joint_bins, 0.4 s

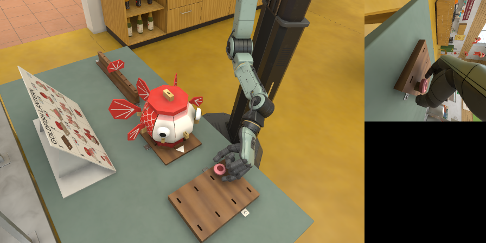R joints -88 8 84 -42 -49 -15, 241 576 818, 78 9 -63, -16 99 -6, 38, tips 19 16 149, 19 96 150, 8 52 89, -13 48 79. Torso joints 688. Base. Camera 488 1043 1584, -13 -67 -73, -99 12 6

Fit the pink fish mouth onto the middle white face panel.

148 111 145 193 170 37 86 128 128 128 128 128 128 128 128 128 128 128 128 128 128 128 128
